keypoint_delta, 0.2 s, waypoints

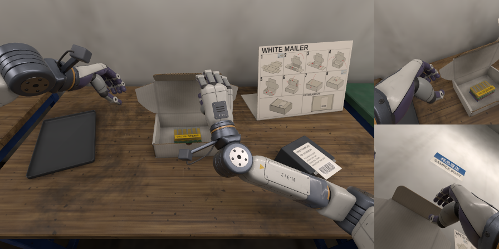R 39 286 434, -20 23 95, -7 -97 22, 35, tips 15 22 125, 21 72 125, 4 71 126, -13 72 122, -27 74 109. L -199 309 435, 42 89 17, 3 17 -98, 34, tips 15 -22 124, 21 -71 126, 4 -71 125, -13 -72 121, -28 -74 109. Base. Head 0 45. Camera 548, 0 71 71, 100 0 0

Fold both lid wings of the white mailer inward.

R554481514485534473492549491t499500500i500499500m500500500r500500500l500500500 L500501501500500499500500499t500500500m500500500r500500500l500500500 B500500500
